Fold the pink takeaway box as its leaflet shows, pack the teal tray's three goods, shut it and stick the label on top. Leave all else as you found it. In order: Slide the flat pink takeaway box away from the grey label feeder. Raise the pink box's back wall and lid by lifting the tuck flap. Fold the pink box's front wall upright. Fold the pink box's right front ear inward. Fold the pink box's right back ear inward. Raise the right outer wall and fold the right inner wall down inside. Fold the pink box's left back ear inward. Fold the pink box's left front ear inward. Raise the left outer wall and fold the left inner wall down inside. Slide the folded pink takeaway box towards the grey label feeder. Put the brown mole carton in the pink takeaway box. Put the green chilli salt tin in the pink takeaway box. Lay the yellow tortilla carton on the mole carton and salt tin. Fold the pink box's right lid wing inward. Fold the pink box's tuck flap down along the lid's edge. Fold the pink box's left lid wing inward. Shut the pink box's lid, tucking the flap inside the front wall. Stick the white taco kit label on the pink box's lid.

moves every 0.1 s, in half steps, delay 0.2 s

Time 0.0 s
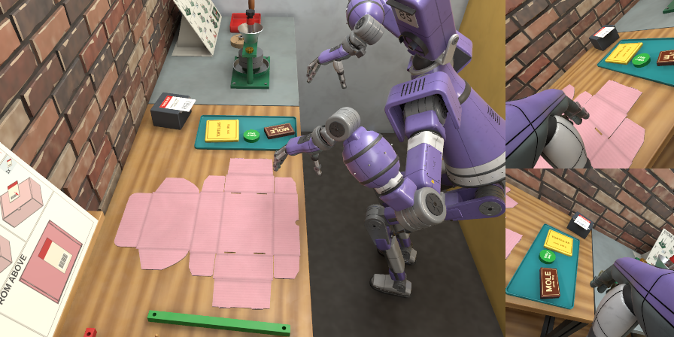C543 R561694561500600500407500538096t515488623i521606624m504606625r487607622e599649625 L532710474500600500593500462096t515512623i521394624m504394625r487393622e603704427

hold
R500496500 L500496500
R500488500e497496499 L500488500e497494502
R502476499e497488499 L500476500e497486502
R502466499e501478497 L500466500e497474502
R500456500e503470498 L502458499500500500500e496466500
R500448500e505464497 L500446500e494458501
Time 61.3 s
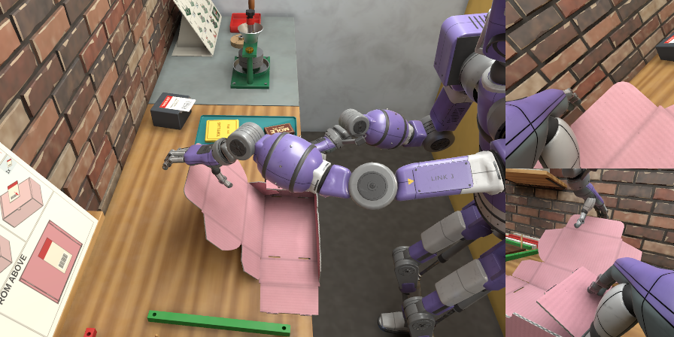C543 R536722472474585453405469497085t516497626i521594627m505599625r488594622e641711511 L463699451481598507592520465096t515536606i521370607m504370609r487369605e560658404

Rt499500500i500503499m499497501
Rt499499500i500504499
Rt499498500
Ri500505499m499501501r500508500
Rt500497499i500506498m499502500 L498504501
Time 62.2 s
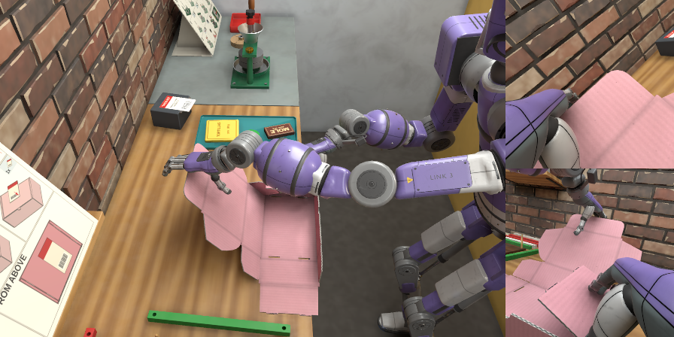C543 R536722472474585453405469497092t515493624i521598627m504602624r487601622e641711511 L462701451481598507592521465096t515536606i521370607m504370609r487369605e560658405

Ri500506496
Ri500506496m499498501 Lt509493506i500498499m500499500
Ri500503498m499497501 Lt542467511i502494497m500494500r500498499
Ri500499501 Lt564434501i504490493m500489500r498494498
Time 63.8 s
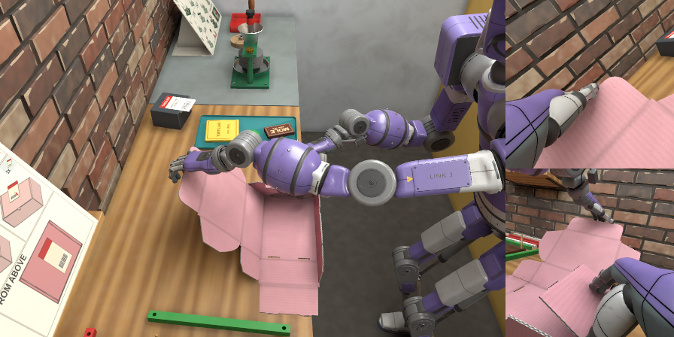C543 R536722472474585453405469497095t515492624i521601625m504603626r487602622e641711511 L462701451481598507592521465000t563403579i523418605m504414612r486416608e560658405

L499500498
R496510498t500503501 L499498494500498500500t500501501
R492510495m499493500 L502494487
R491510493500496496500m499493500 L521476488500498500500e502516450
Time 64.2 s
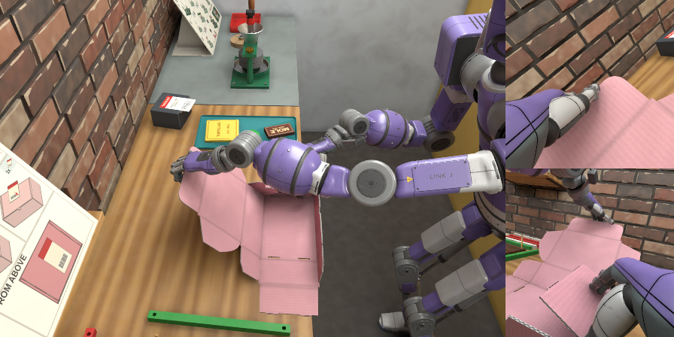C543 R535722472474585453405469497095t515492624i521601625m504602626r487602622e641711511 L462701450481598507592521466000t564404579i523419604m504416611r486422606e560658405

R491510493 L548454490
Rt499503501 L568442492
L579442492
Rt499504501m500495502 L585446493
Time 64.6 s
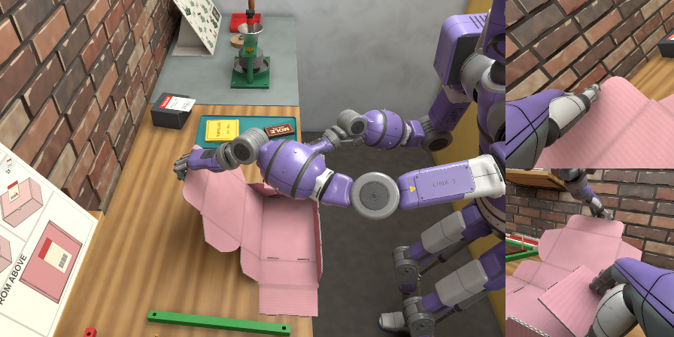C543 R534722472475584453405469496095t515491624i521601625m503600625r487602622e639711511 L471693448480598507592521467000t564404580i523419605m504416611r486422606e561663392

L591452492
L594462493i501501500
R499508498502498496500t499503500 L594468493
L596474493t499499500
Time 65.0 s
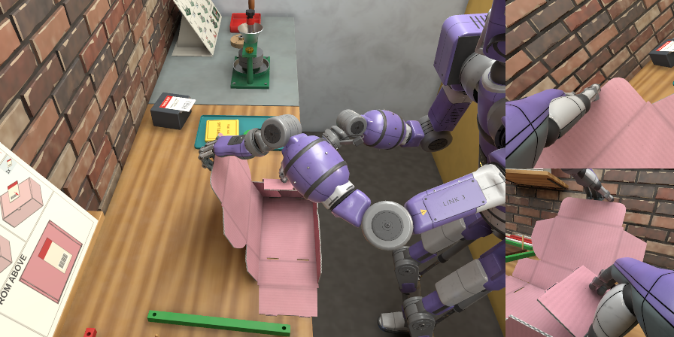C543 R534722472475584453405469496094t515493625i521601625m504601625r487602622e639711511 L489683447480598507592521467000t565405580i523418605m504416611r486422606e565668380

L599480494e518512464
L587488494t497498499i500503499e516510469
L570494496t496497499e513508478
L542498496
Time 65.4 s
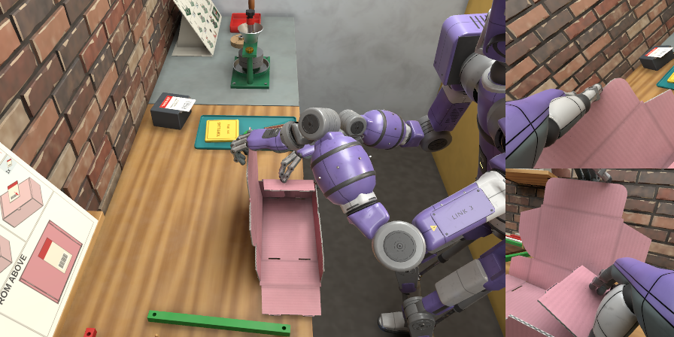C543 R534722471475585453405469495093t514493624i521601625m504601626r487602622e639710511 L507679446480598507592522467000t567406581i524418605m504416611r486422606e570671372

L516500500t501500500
Rt500501501 Lt501501500
L498500501
Rm498494500 Li499500500
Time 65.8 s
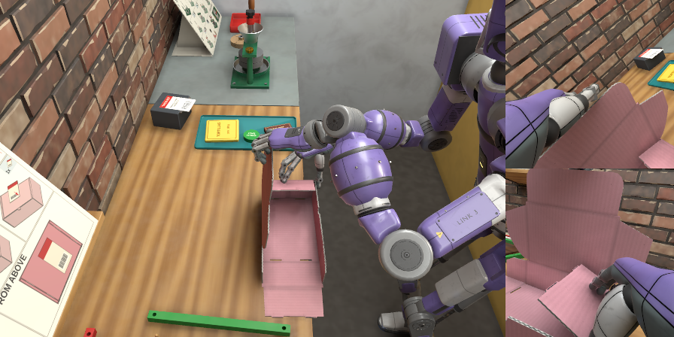C543 R534722471475585453405469495093t514493624i521601625m505601626r488602622e638710511 L514679445480598507592521467000t564404580i523420605m504416611r486422606e571672371

Rt501502500 Li500499500
hold
hold
L500498500
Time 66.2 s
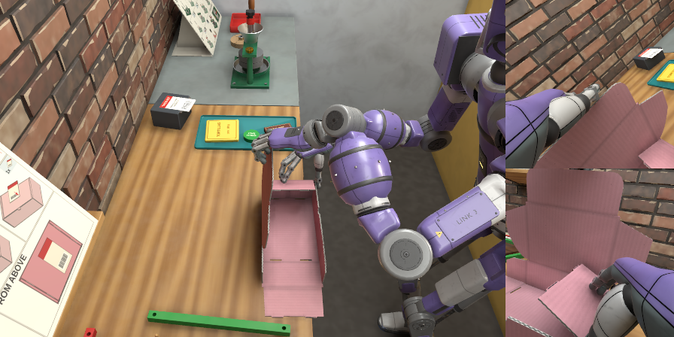C543 R534722471475585453405469495093t515493624i521601625m504601625r487602622e638710511 L514679445481598507592521467000t564405580i523420605m504416611r486422606e570672371

Rm499495501
Rt500501501
hold
R499508498m500496501
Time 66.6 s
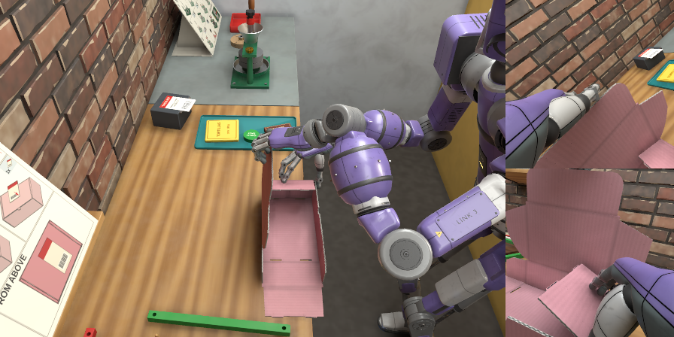C543 R534722471475585453405469495093t515493624i521601625m503600625r487602622e638710511 L514679445480598507592521467000t564405580i523419605m504416611r486422606e570671371

R494508494504494495500 L500502496500496500500
R491510489510492497500 L498502489500492500500
R492512484521498497500 L498502489500492500500
R497514483533504497500t500501500m499497501e482504483 L498500492
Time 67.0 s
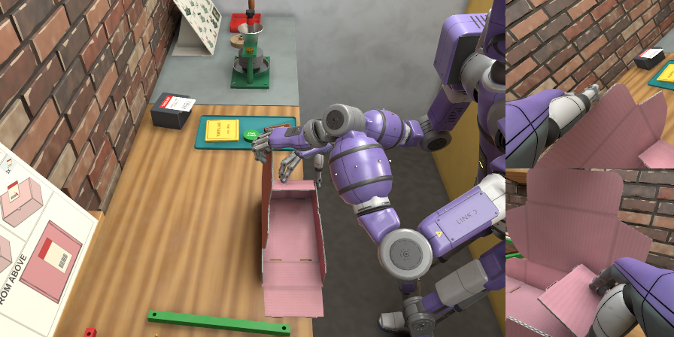C543 R533722471476586454405470493093t515492624i521601625m504600625r488602622e636710512 L514679445480598506593521468000t564405580i523419605m504416611r486422606e571672371

R500516481539508495500e481502484 L498500497500498500500
R500520484542510496500m500497501e476500491
R500522484542510496500e475500489
R501522486541510494500e468500494 L499502498
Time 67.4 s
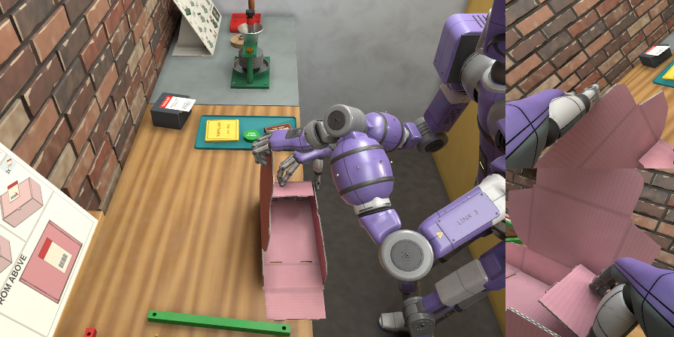C543 R532723469474593475405471490093t515493624i521601625m503601625r488602622e633711508 L514678443480598506593521471000t564405580i523419605m504416611r486422606e571672371

R499520487541510494500m501497502e466498490
R498516489536506490500t500499500e457494495
R495502496520490472500e430486504
R491488501504476449500e401472518 L496502500
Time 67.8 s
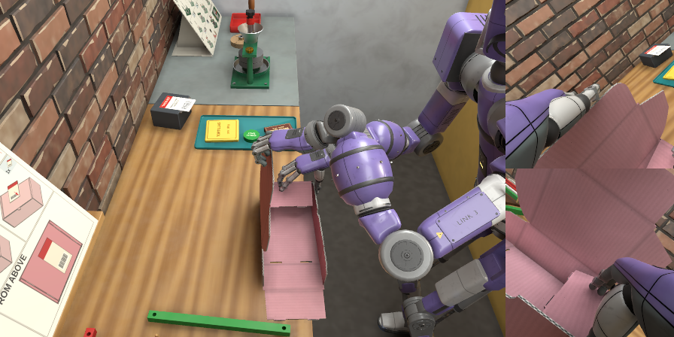C543 R532726467473596504404473490094t515493624i521601625m503601625r488602622e627710506 L514679443480598506593521471000t564405580i523419605m504416611r486422606e571672371

R489480504494468436500t500501500e383460519 L487498501
R491478505494462440500 L480490502
R492486514499450459500t499501500m501496500 L482472501
R493496523500440481500m501497500 L488450500
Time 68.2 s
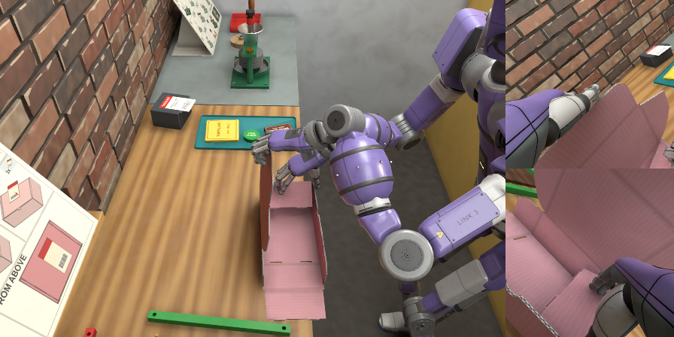C543 R531722467507600506405508471094t515492624i521601625m504600626r488602622e607704509 L512678443480598506594521471000t564405580i523419605m504416611r486422606e570671371

R494504529499438494500m501499500 L508446493499506498500
R494504529499442498500 L531452481498512497500
R497504518501462497500m501500500 L562468463494522494500
Rm499500500 L581486449491530493500
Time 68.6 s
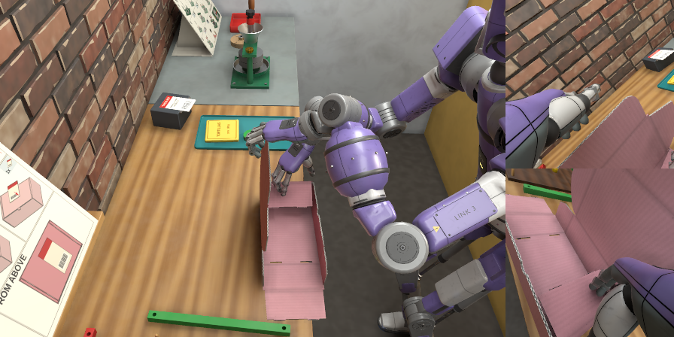C543 R530721472511599510425515435093t515492624i521601625m505599626r488602622e600698517 L514668442481598506592520467000t564405580i523419605m504416611r486422606e568666371

R501504502502496499500m499500500 L576512440490532492500
L559538434491534489500
L528566434491534489500
Rm500501500 L508584432492534491500
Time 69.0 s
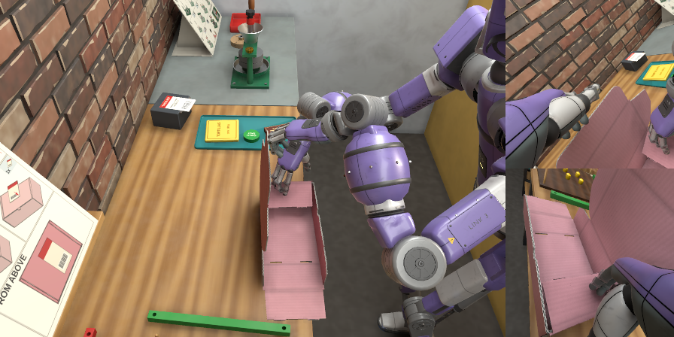C543 R530721472510599511430515430093t515492624i521601625m504600625r488602622e600697518 L527668432486599504585514450000t564405580i523419605m504416611r486422606e575667357

L497592429490534492500
L497592429490534492500
Rm499501500 L496592430492532491500
L497596429492532491500
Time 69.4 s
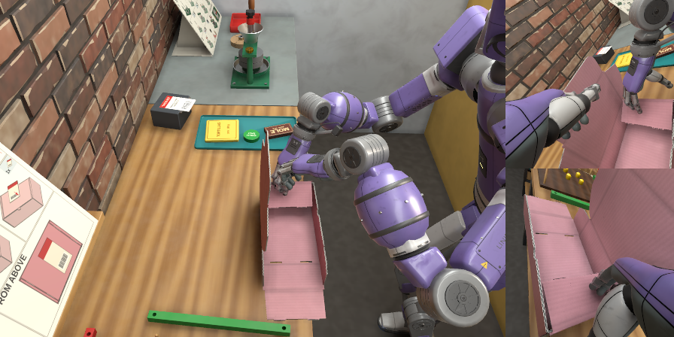C543 R530721472510599511430515430093t515492624i521601625m505600625r488602622e600697518 L530685418493600500571505430000t564405580i523419605m504416611r486422606e589670344

Rm499501501 L497592429490532492500
Rm499502501 L497592432490534492500
L492596444490534492500
L489604458490534492500
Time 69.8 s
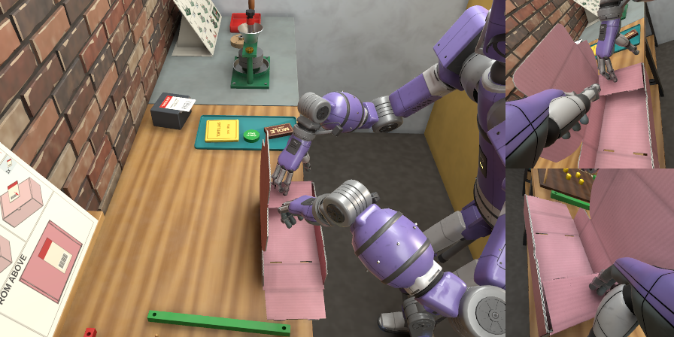C543 R530721472511599511430515430093t515492624i521601625m504600625r488602622e600697518 L530704403499600495553496415000t564405580i523419605m504416611r486422606e597671338

Rm499502500 L481612481490536492500
L478606495491534493500
L485568502493522497500
Rm499502500 L494524501
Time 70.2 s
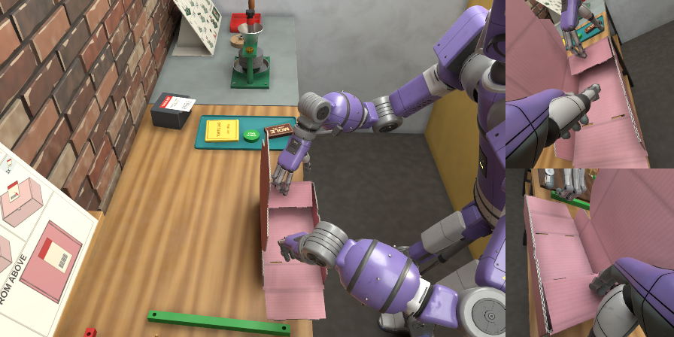C543 R530721472510599511430515430094t515492624i521601625m504600626r488602622e600697518 L527726396503599489530488405000t564405580i523419605m504416611r486422606e594676345

hold
hold
hold
Rm500502499 Li500500501
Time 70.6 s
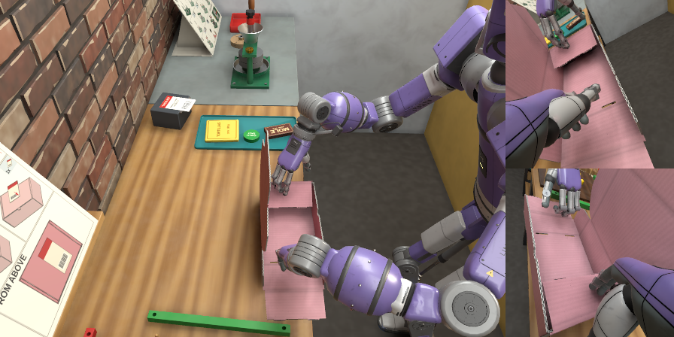C543 R530721472511599511430515430094t515492624i521601625m504601626r488602622e600697518 L526731396503599487524486404000t564405580i523419605m504416611r486422606e593677346

Lt499499499i500491505m500496503r500499501
Rm500502500 Lt496496497i501470509m500477509r500488506
Lt495494496i502454502m500454505r498464508
Lt498495496i503455490m500447494r497445496
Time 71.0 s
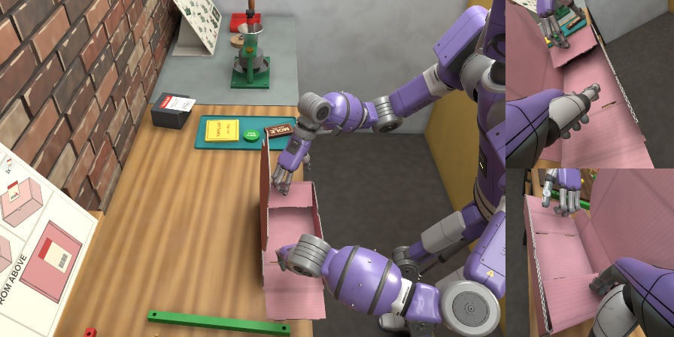C543 R530721472511599511430515430094t515492624i521601625m504602625r488602622e600697518 L526731396503599487524486404000t562402578i524397614m504399619r486413611e593677346

Lt496496498i502472486m500462486r497456490
Lt495497499m500482488r498474485
Li500494493m500491491r499489491
Rm499501500 Li500496496m500494494r499494494
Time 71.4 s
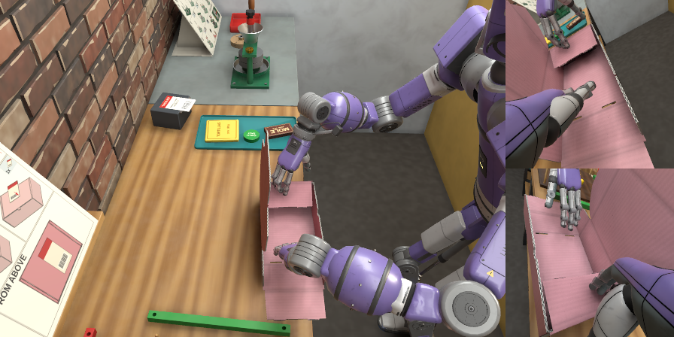C543 R530721472511599511430515430094t515492624i521601625m504602625r488602622e600697518 L526731396503599487524486404027t557397575i527360600m504351607r483359601e593677346

R498504501501496502500t500504500i500496500m500497500r500497500 L499508498
R491510493502484511500t500506500i500495500m500495500r500495500 L502532492500496500500m500499499
R485514490502472522500i500496500m500494500r500495500 L504556488500494500500
R483516491503468528500t500505500i500496500m500494501r500495500 L505556492e508512505
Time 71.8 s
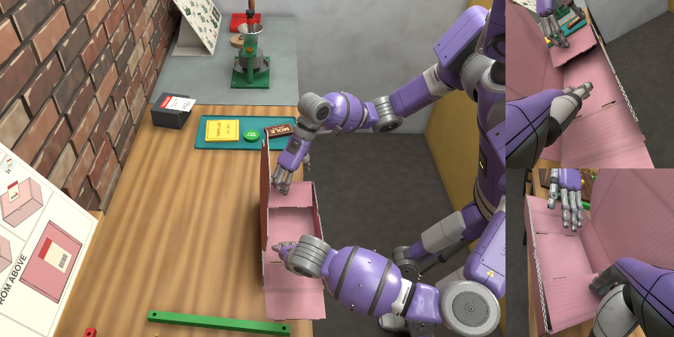C543 R529721472507599511433513427087t515496624i521597626m504598625r488599622e600697518 L526734395503599487525486404030t556396575i527356597m504346602r482355597e593678346

R485516498502470531500t500505500i500495500m500494501r500495500 L501544497
R485514502500472531500t500506500m500495500r500495500 L500536500
R483514503497472530500t500505500i500496500m500495500r500495500 L501534502
R482514501497474530500t500505500i500495500m500495500r500495500 L503524501
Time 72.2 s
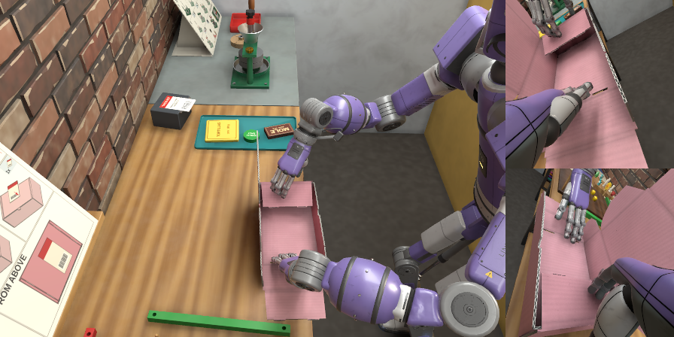C543 R525724471484598511448501415073t515503624i521592625m504590625r488592622e604698521 L526743394503599487527487404031t556396575i527356597m504345600r482355597e594680348

R483512499494474529500t500505500m500495500r500495500 Lm500503504
R483512499492474530500t500505500i500495500m500495500r500495500 Lm500504505
R483510499491476528500t500505500i500495500m500495500r500495500 Li500501500m500505506r501501501
R485510498491478528500t500505500i500495500m500495500r500495500
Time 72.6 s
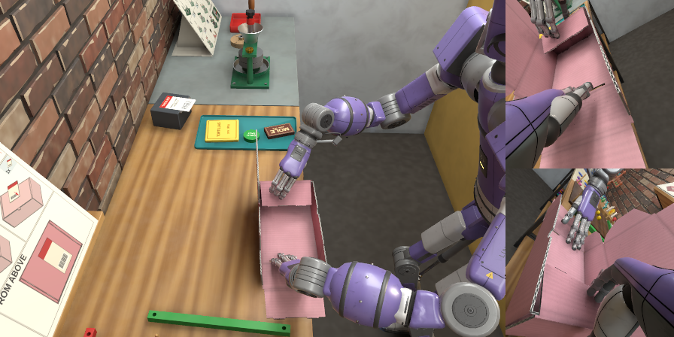C543 R520726470460592499469486406060t515510624i521586625m504583625r488585622e608699525 L526745394502600490527490404033t556396575i527356596m504342597r482354597e595681348

R483508499489478528500t500504500i500495500m500495500r500495500 Li500501501m500505507
R485510498486478527500t500504500i500495500m500495500r500495500 Lm500508509r500501501
R485510498487482524500t500504500i500499500m500495500r500495500 Li500500501m500507509r500501502
R486510499490484522500t500499500i500501500m500495500r500495500 Li500501501m500508510
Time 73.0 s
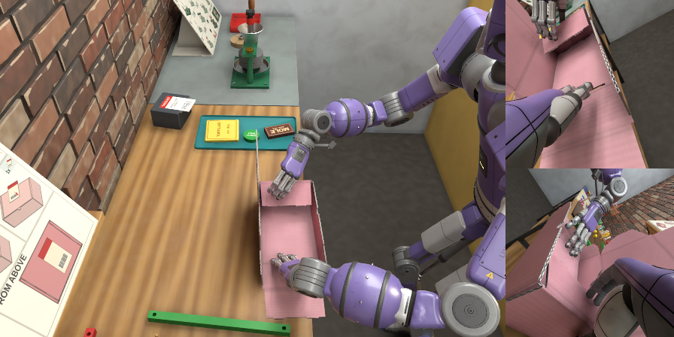C543 R517727469446583486485474404051t515514624i521581625m504577625r488580622e611699528 L526745394501600491527490404032t556396575i527356596m504343597r482355597e595681348

R487510498492486519500m500495500r500495500 Li500501501m501508510
R493514500499492510500m500495500r500495500
R496520500507498503500t501502500i500499500m500501500r500498500
R497524502518500499500t501509500i500496500m500499500r500499500 Lm500509510
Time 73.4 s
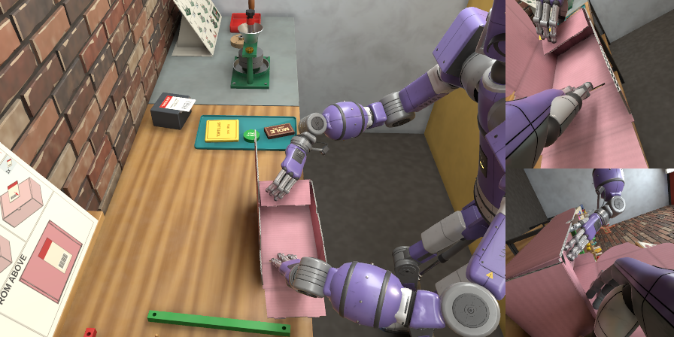C543 R515728469438575477497468405051t514512624i521582625m504572625r488573622e612699527 L526745394501600491527491404032t556396575i527357597m504343598r482355598e595681348

R498528501524500497500 Lr500501500
R499530498531500498500t501508500i500496500m500497500 Lm501510511
R499530498533500497500t501507499i500495500m500495499r500497500 Lm501511512r500499498
R500524500528500497500t502508499i500494500m500494499 Lm501512513r501501500
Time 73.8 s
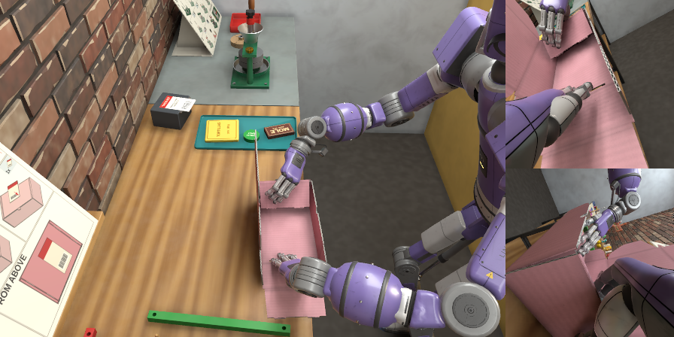C543 R515734469438578491497486401042t514518624i521578625m504572625r488572622e610699527 L526744395501600491527491404031t556396575i527357597m504344598r482356598e595681348

R499516503522500498500t502509499m500494499r500496500 Lm501513513r501500500
R500510504513500499500t502510498i500495499m500494499r500497500 Lr500500501
R500506507508500498500t502510498i500495499m500494499r500497500 Lm501514514r499499500
R500504507t502510498i500494499m500494499r500497500
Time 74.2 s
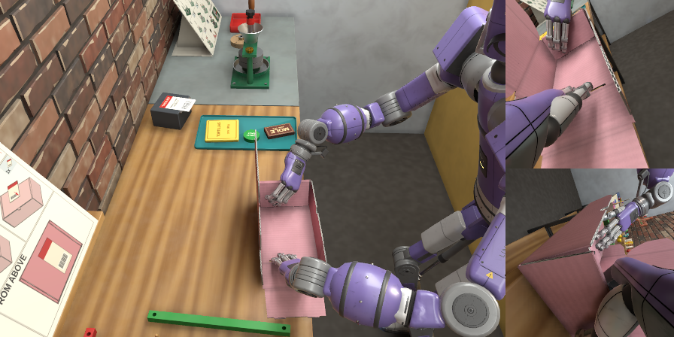C543 R515736471438578500498498400032t514523624i521572625m504567624r488568622e608698526 L526744395501600491527491404031t556396575i527357597m504345599r483355597e595681348

R500500507t502510499m501494499r500497500
R501498509t502510498i500495499m501493498 Lm500514514
R499496510t502511498i500494499m500492498r500497500 Lm500515514
Rt502511497i500493499m500490497 Lm500515515
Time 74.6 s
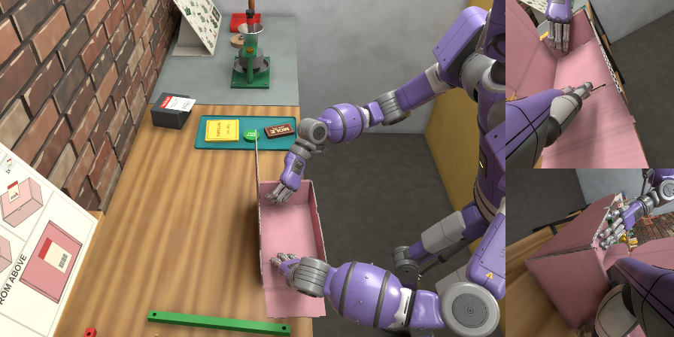C543 R515736472439579501498500400023t514529623i521568624m504565625r488564622e608697527 L526744395501600491527491404031t556396575i527357597m505345599r482355597e595681348

R498494504t502512497i500492498m500489496r500498500
R498494504t502513497i500491498m501488496r500498500 Lm500515515
R498494504t502514496i500490498 Lm500516516
R496494505t502516495i499489497m500487495r500497500
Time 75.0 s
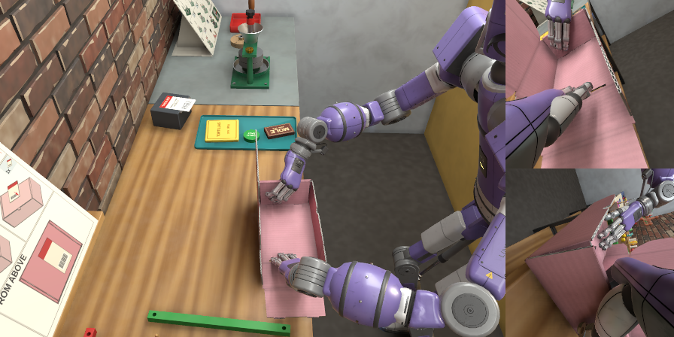C543 R515736472439579501498500400021t515530623i521567625m504564625r488562622e608697528 L526744395501600491527491404031t556396575i527357597m504345600r482355597e595681348

R496494505t502518494i499488497m500486495 Lm500517516
R496494505t502519494m500486495r500496498 Lm500517516
R496494505t503520493r500495498
Rt503522493i500488496m501486494 Lm500518517
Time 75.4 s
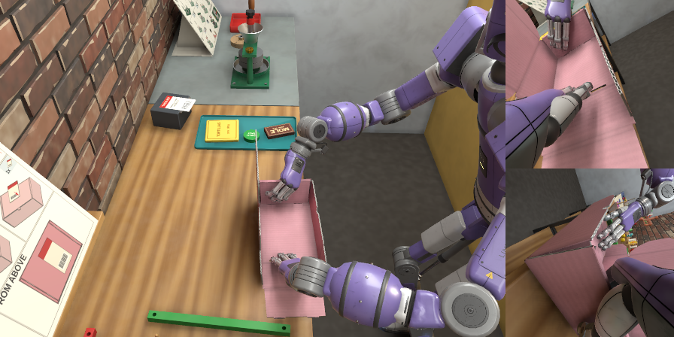C543 R515735472439579501498500400020t515530623i521566625m504563626r488561622e608697528 L526744395501600491527491404030t556396575i527357597m504345600r482355597e595681348

hold
R496496505t503523492i499487496m501485494
Rt503525490i499485495m500483493
Rt503525490r501496498
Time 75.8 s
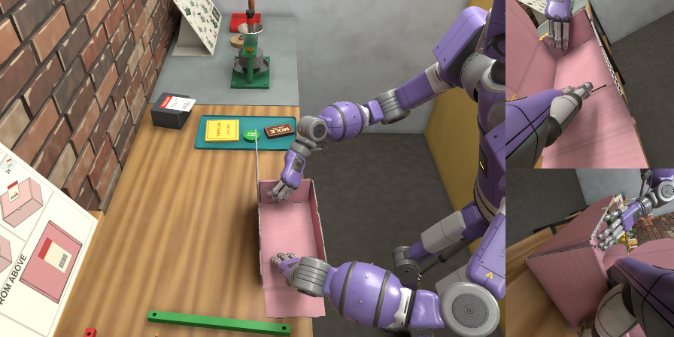C543 R515735473439579501498500400016t515532623i521563624m505562625r487560621e608697528 L526744395501600492527492404030t556396575i527357597m504346601r482355597e595681348

Rt503526489m500485493r501496499 Lm500518516
hold
R500496496t503525489i500493498m502487494r500496499 Lm500518516
R500492496t503526489r500495498 Lm500518516
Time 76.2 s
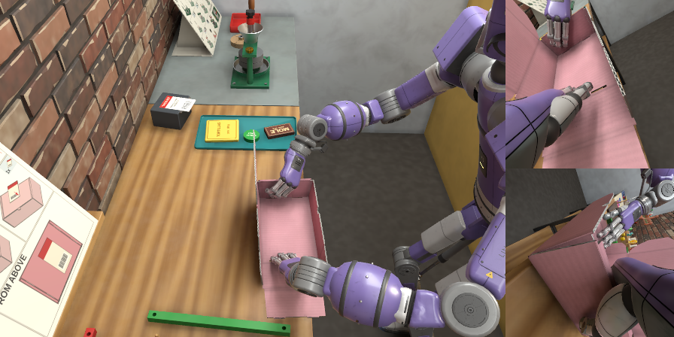C543 R515735474439579502498500400004t515537622i520556622m503556624r488558621e608697528 L526744395501600492527492404030t556396575i527357597m504347602r482355597e595681348

R498492497t503527488i500492498m501486494
Rt503529487i499490497m499484493
R498494497t503530486i499489496m500483492r501494498
R498494497t504533484i499488495m503482491
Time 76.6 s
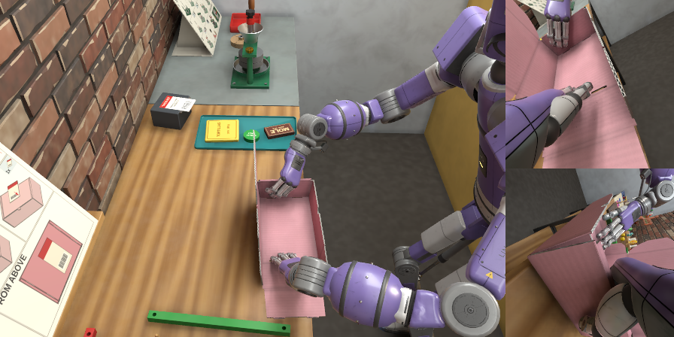C543 R515734473439579502498500400004t515537623i521555623m502556625r488557621e608697528 L526744395501600492527492404030t556396575i527357597m504347602r482355597e595681348

hold
hold
hold
R501500497t502531485i500491496m498485492
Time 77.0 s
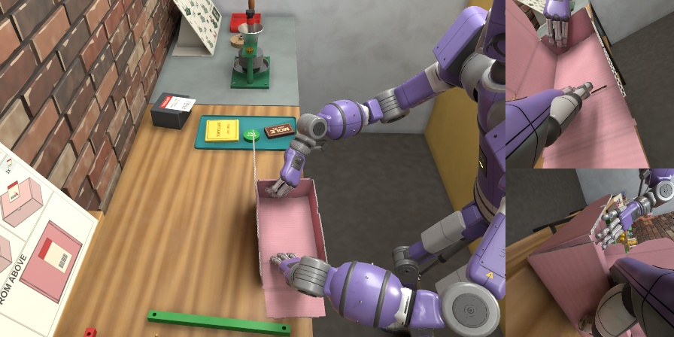C543 R514734473439579502498500400004t516536623i520555623m507555626r488557621e607697528 L526744395501600492527492404030t556396575i527357597m504347602r482355597e595681348

R501504497499500503500t501524490i500495498m498487493r500496498
R502510499500500504500t500520493i500498500m498488494
R502516499500502507500t500516494i500499500m498489494r500497499
R502522499500502507500t500514495i500501500m499490495
R501524497500500507500t500513496i500501500m500489494r500498499 Lm501517516
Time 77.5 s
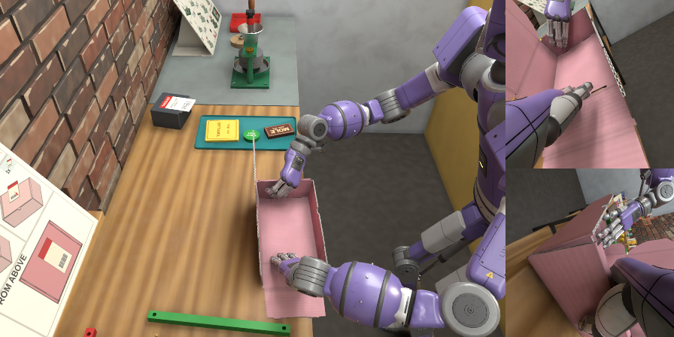C543 R515735473436577502498500400005t515536624i521555624m504555626r488557621e609697528 L526744395501600492527492404030t556396575i527357597m504347602r482355597e595681348

R501526497500500507500t500511497i500502501
R502530499501500506500t501510497i500498499m501490495r500499500
R502532499500500504500m502491496
R503530501501500502500i500498499r500501500 Lm502517515
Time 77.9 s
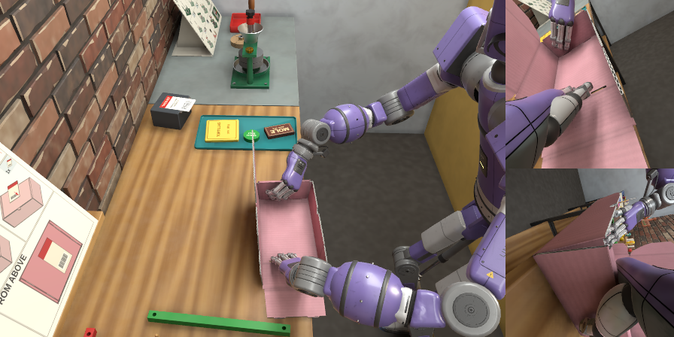C543 R514737473432573501497499400007t512534624i521557624m503554625r488556620e611699528 L526744395501600492527492404030t556396575i527357597m504347602r482355597e595681348

R501530502t504512496m501496499 Lm502516515
R501530502
Rt504512497 Lm502517515
Rr500501501 Lm502516515
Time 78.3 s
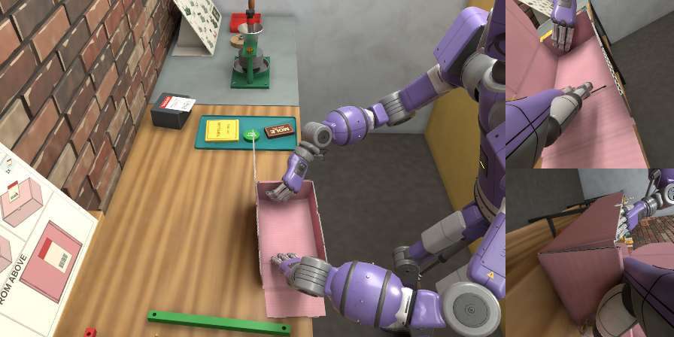C543 R514738473431573502497499400006t512534624i521555623m504554625r488557620e611699528 L526744395501600492527492404030t556396575i527357597m504346602r482355597e595681348

Lm502517515
hold
hold
R503530501500498504500 Lm503517515
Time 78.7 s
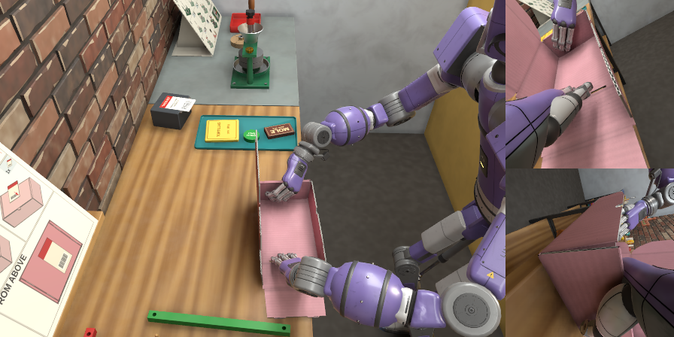C543 R514738473431573502497500400006t512534624i521555623m504554625r488558621e611699528 L526744395501600492527492404030t556396575i527357597m504347602r482355597e595681348

R503534501501498506500
hold
hold
R503534501500498504500
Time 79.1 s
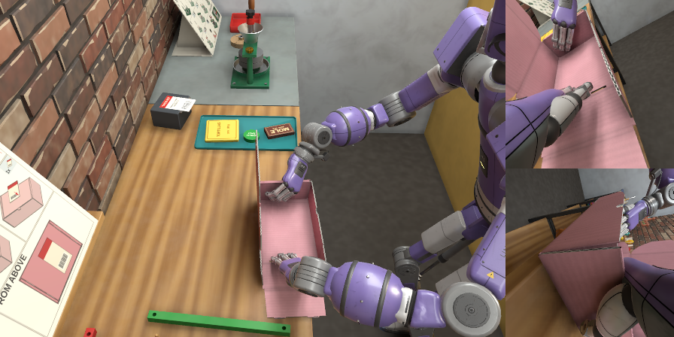C543 R514738473431572502496500400006t512534624i521555623m504554625r488558621e612699527 L526744395501600492527492404030t556396575i527357597m504347602r482355597e595681348

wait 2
R501520502501498502500 L502510496492500495500
R502510503501500502500 L500504500496500498500
R513506511499504503500 L502502508497504499500m503516514
R530506522499506503500e542508512 L509500515497508499500
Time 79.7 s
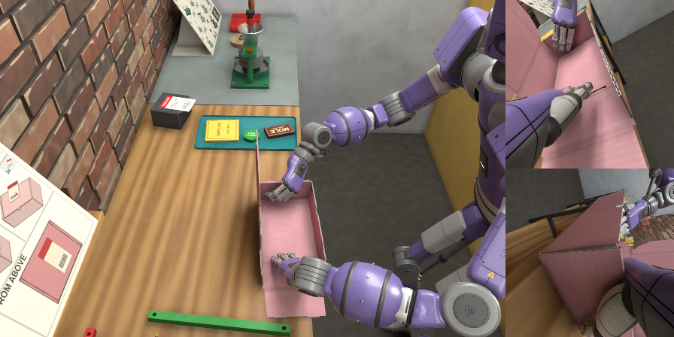C543 R514738473432573503496500400006t512534624i521555623m504555625r488558621e612699528 L526744396500600493528493404029t556396575i527357597m505349604r482355597e596682348

R541506534499508503500t504509497m500493497r500499499 L515502526495510499500m502511510
R540506536501510502500 L515504528493510497500m500509508
R527506526 L511506519493508497500
Lm499506505
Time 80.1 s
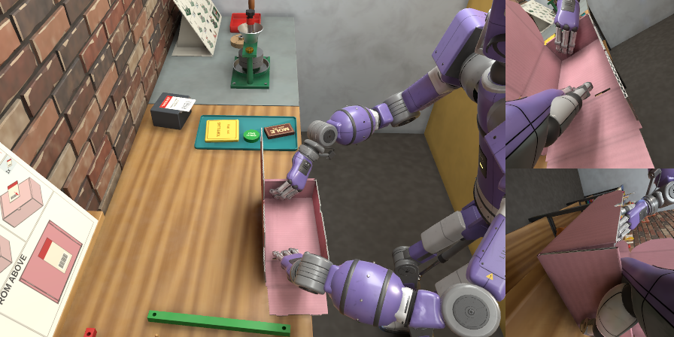C543 R521738478432573506490499400006t513535624i521556624m504556626r488558621e620700531 L528743401499600494522494403027t556396575i527357597m507353609r482355597e595682348

Lm500505505
Rt502509497r500501500 Lm499504504
Rt502507498i500499500m501495498 L502508499m499504503
R502504503t501502499m500498499r500500501 L502514499m499503503
